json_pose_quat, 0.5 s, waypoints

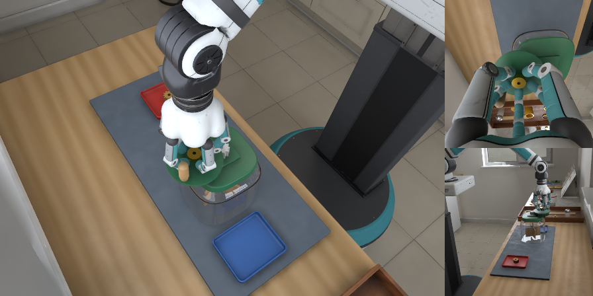R 686 -25 232, 0 0 -100, -49 87 0, 32, tips 0 -24 146, 23 -8 146, 14 19 146, -14 19 146, -22 -7 147. Base. Camera 874 262 766, -37 -42 -83, -80 60 6
{"arm": {"position": [0.686, -0.025, 0.232], "rotation": [0.001, 0.252, -0.968, 0.000], "gripper": 0.032, "thumb": [0.000, -0.024, 0.146], "index": [0.023, -0.008, 0.146], "middle": [0.014, 0.019, 0.146], "ring": [-0.014, 0.019, 0.146], "little": [-0.022, -0.007, 0.147]}, "base": [0.000, 0.000, 0.000]}

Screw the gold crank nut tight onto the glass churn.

{"arm": {"position": [0.686, -0.024, 0.232], "rotation": [0.002, 0.273, -0.962, 0.000], "gripper": 0.025, "thumb": [0.000, -0.020, 0.146], "index": [0.019, -0.007, 0.146], "middle": [0.011, 0.015, 0.146], "ring": [-0.012, 0.016, 0.146], "little": [-0.019, -0.007, 0.147]}}
